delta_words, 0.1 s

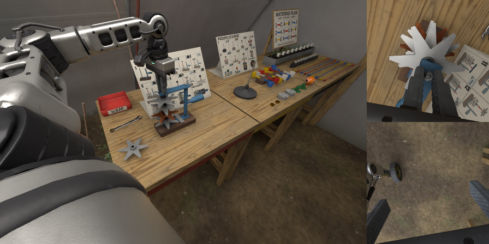R 489 209 -368, 0 100 0, 74 0 -68, 110. L -83 277 488, 0 100 0, -69 0 72, 12. Base. Head 42 43. Camera 1299, 0 68 73, 100 0 0

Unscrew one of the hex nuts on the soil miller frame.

R right 0 L ccw 2 close 12 B500500500 E500500
